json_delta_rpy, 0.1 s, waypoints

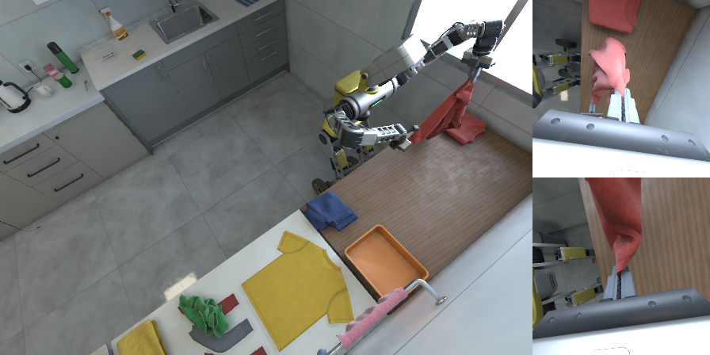R 322 -7 159, 0 42 -91, 100 -1 -1, 3. L 364 248 475, 21 0 -98, 98 0 21, 3. Base. Camera 706 -923 1345, -49 18 -86, 55 82 -14

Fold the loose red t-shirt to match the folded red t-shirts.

{"right": {"position": {"x": 0.1, "y": 0.1, "z": -7.5}, "rotation": {"roll": 0.9, "pitch": -0.1, "yaw": 0.0}, "grip": 0.05}, "left": {"position": {"x": -0.3, "y": -0.1, "z": -7.4}, "rotation": {"roll": 0.5, "pitch": 0.1, "yaw": 0.1}}}
